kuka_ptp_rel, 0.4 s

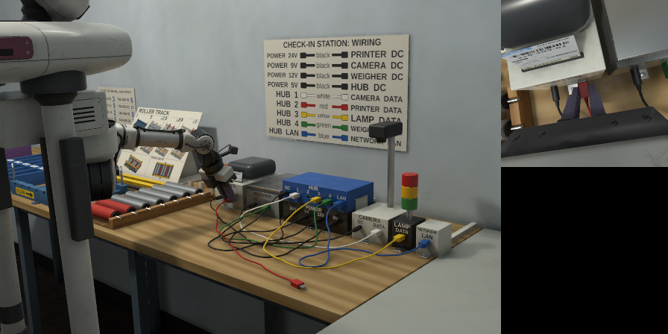R joints -66 95 101 85 -86 -53 -21, 873 241 44, 48 0 -88, -1 -100 0, 17. Torso joints 591. Base. Camera -360 -1030 523, 71 67 -21, 68 -73 -4

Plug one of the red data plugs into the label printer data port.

PTP_REL {A1 0.17, A2 -0.07, A3 -0.20, A4 -0.21, A5 -0.26, A6 -1.00, A7 0.35}
GRIP(0.0)
